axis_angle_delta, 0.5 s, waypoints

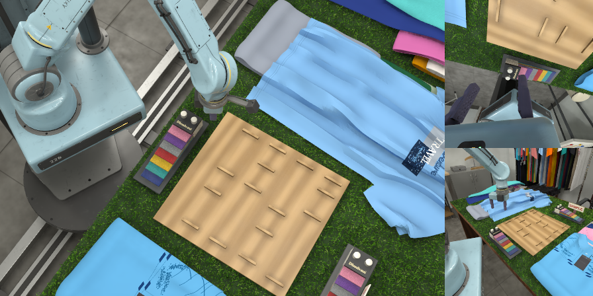R 329 329 943, 1 0 -100, 84 -54 1, 72. Base. Camera 849 3 2179, -32 22 -92, 52 85 2

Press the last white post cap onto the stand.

done
